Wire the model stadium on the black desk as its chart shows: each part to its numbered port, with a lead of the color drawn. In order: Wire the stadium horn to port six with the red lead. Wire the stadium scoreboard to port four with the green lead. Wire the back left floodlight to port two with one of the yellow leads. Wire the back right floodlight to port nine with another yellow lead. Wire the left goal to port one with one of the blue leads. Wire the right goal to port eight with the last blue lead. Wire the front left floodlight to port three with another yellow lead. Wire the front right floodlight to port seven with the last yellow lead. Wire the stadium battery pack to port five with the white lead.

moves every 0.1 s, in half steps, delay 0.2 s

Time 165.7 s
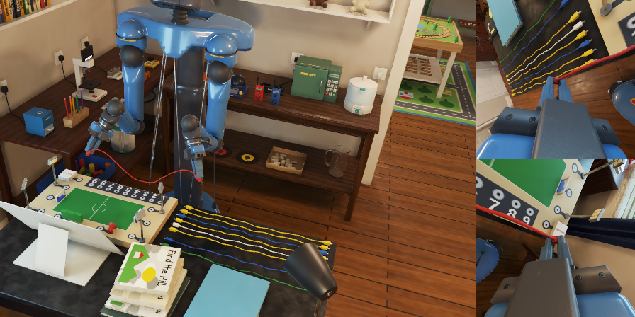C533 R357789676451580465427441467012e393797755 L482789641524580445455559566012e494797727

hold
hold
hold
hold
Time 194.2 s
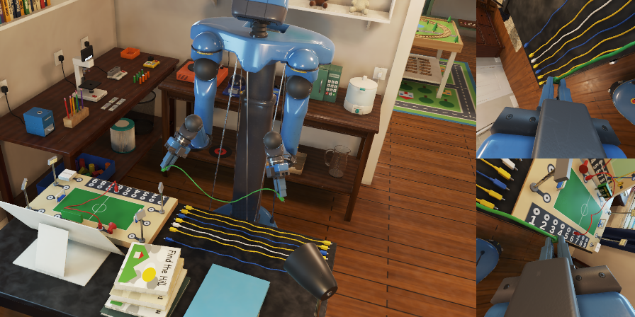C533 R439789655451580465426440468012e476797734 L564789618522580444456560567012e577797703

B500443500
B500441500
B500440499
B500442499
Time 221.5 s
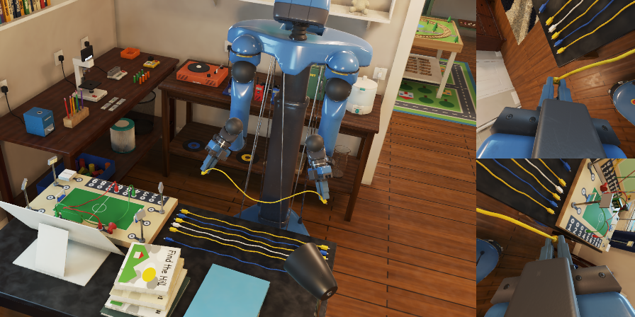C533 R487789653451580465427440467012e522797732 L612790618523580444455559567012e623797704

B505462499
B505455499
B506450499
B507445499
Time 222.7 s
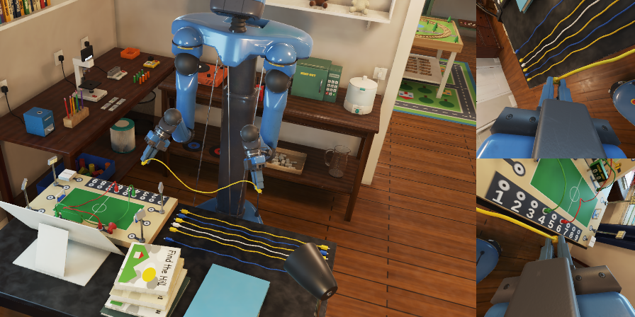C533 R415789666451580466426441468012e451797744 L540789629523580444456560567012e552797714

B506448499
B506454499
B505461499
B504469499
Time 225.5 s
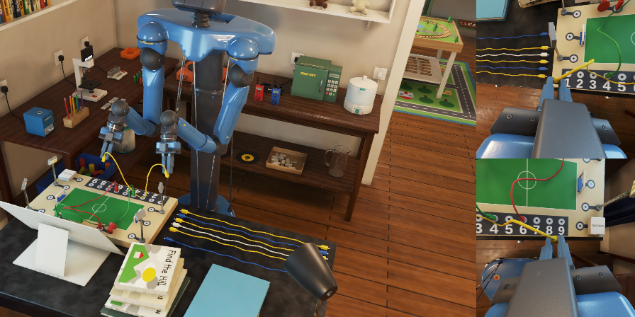C533 R375795673476586456403479513012e416797754 L444791647503580440408525529012e498793714

R492508502490514480500 L441502451509474516500
R492508502489514483500 L450502431510474512500
R496506501492512486500 L456502421508474512500
R498504501495508491500 L457502419505474515500
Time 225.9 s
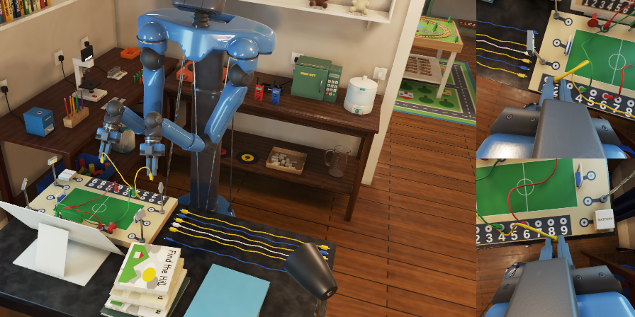C533 R373797674483585451403495525012e417797756 L430791637505584446402513512012e484786704

L459502418501480516500
L463504417498486515500
L475510416497492511500
L487514414497496505500
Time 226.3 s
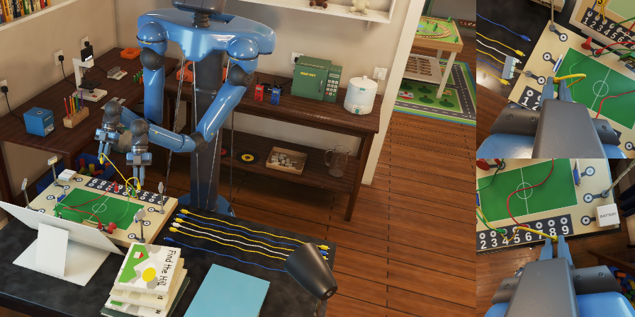C533 R373798674485585449404500528012e417797756 L421792620505585448400503496012e476777693

L496520411
L504524409
L508528414
L511532424
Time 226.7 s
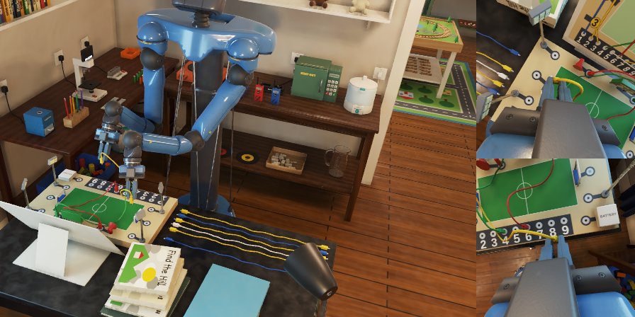C533 R373798674485585449404500528012e417797756 L419797601504585448400501493012e473770683

L511544438
L510554451
L511554467
L509544481
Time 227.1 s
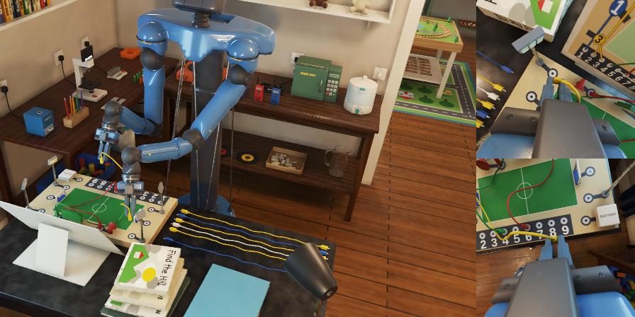C533 R373798674485585449404500528012e417797756 L421806587504585447400501493012e473764676

L506530492
L501516498
hold
L500502500
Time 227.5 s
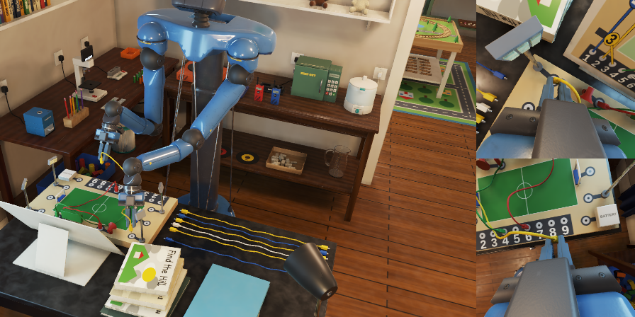C533 R373798674485585449404500528012e417797756 L422813584504585447400500494012e473763674

hold
hold
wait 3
L502498501
hold
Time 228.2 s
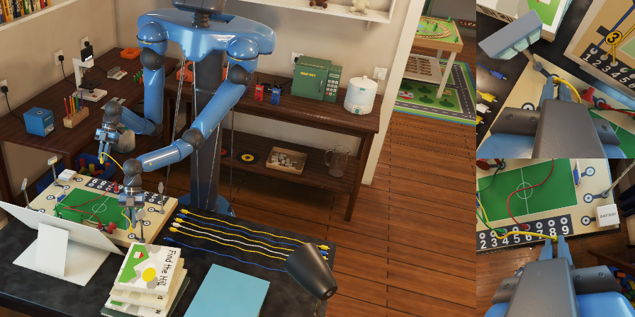C533 R373798674485585449404500528012e417797756 L422814584504585447400500494012e473763674

hold
hold
L502504499
L502508499
L502512499
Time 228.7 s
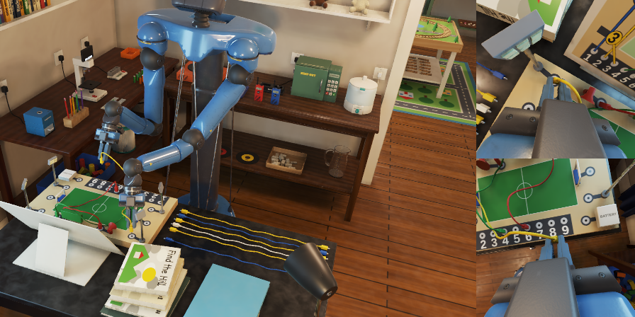C533 R373798674485585449404500528012e417797756 L422814584504585447400500494012e474763674

L502514499
L500516500
L500516500
L500516500
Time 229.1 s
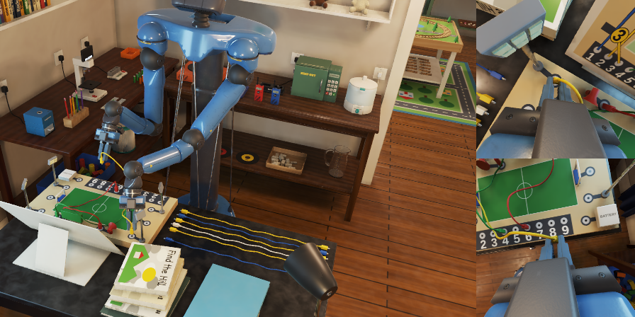C533 R373798674485585449404500528012e417797756 L422817584504585447400500494012e474763674

L502520501
L502524499
L502526499
hold
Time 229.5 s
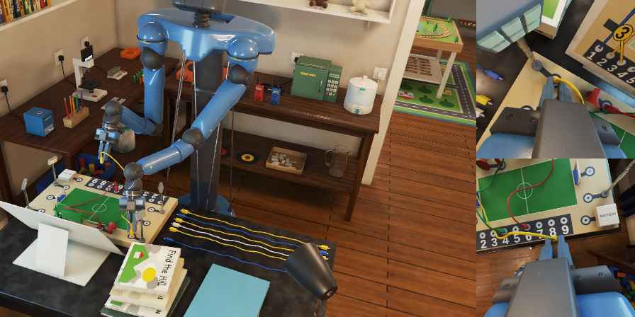C533 R373797674485585449404500528012e417797756 L422819584503584446400500494012e473763674

hold
L502516501
hold
hold
L502510499
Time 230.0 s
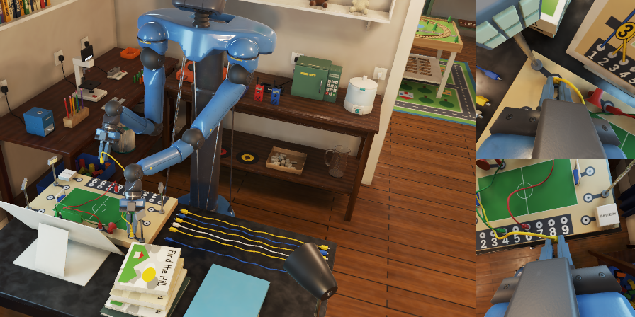C533 R373797674485585449404500528012e417797756 L422820584503584446400500494012e474763674

L502506499
L502500499
L501496502
L501494502
hold
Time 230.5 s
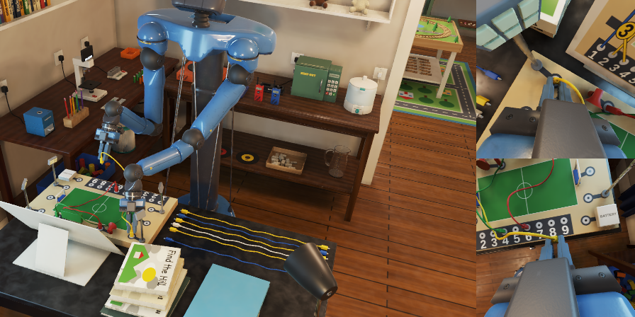C533 R373798674485585449404500528012e417797756 L422820584503585447400500494012e474763674

hold
R501498502 L500494500500500500510
hold
hold
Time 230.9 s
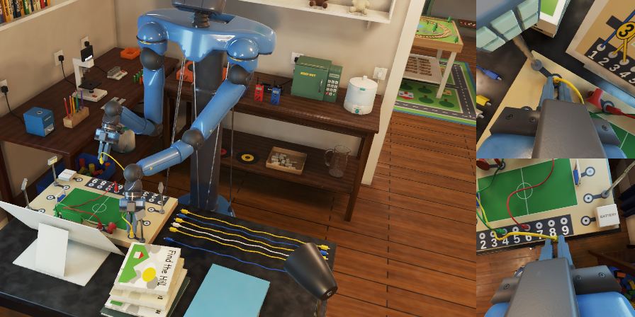C533 R373798674485585449404500528012e417797756 L422820584503585448400500494012e474763674

hold
hold
hold
L501498504
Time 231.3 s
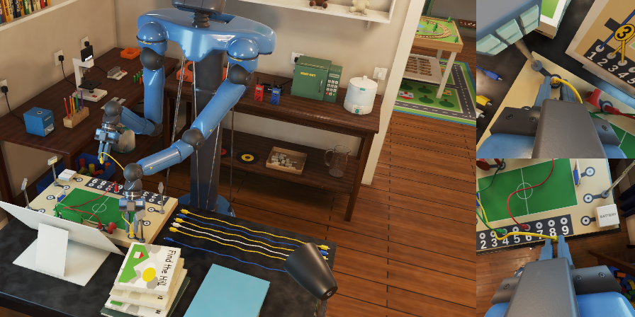C533 R373797674485585449404500528012e417797756 L422819584503585447400500494022e474763674

L500490508
L500476515
L500460521
L497448532500498500507
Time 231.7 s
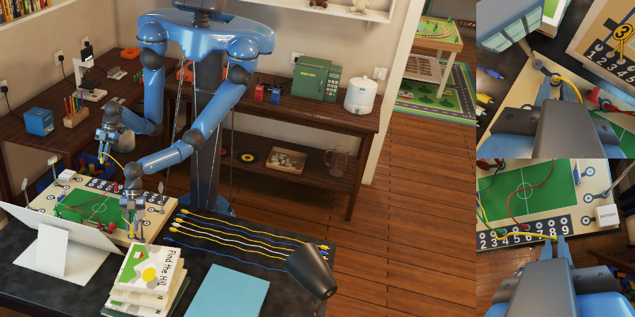C533 R373798674485585449404500528012e417797756 L422816585503585447400500494022e474765676

L497444545
L497446559500500500513
L495452573
R506500498 L495458581
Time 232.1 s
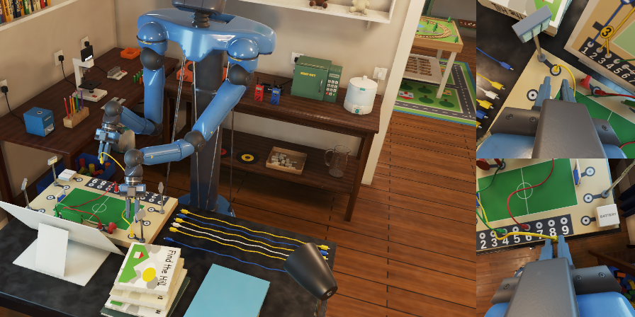C533 R373798674485585449404500528012e417797756 L422804595503585447400500494035e475770681

R513500494 L500462584502502499500
R528500488 L511468584502504499500
R547498475 L521478585499506498500
R564498468 L532488586499508498500
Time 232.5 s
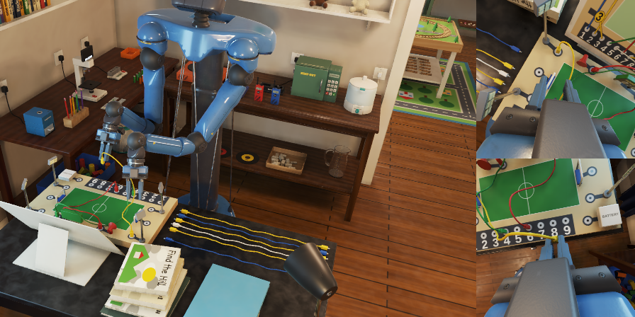C533 R376798672485585449404500528012e417797756 L422796613502585447400500496035e478777691

R571500464 L541492588502510499500
R573500464 L544492589500512500500
R574500461 L542492590500512500500
R574500461 L544492583500510500500
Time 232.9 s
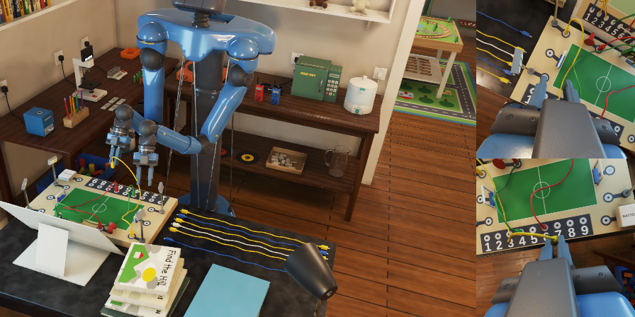C533 R391798665484585450404499528012e417797755 L430793632498585447400499504035e486786702

R573500464 L548494571498510501500
R573500464 L558496547498512501500
R573500464499498498500 L573496520499512498500
R572500462 L587498499499510498500
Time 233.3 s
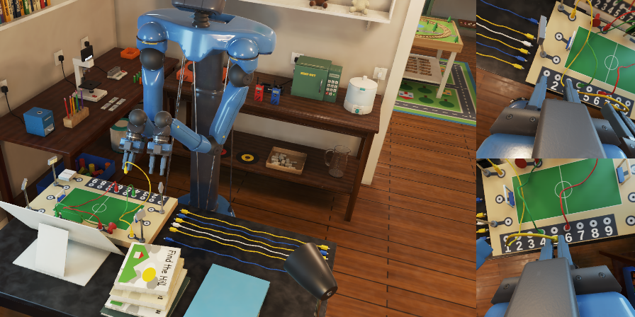C533 R407798657484585450404499528012e418797750 L441792648492584446401498512035e498793712

R572500462 L595498488501508498500
R569506465 L597498483501510498500
R563518466 L597496481501510498500
R550534470 L595496484501510498500
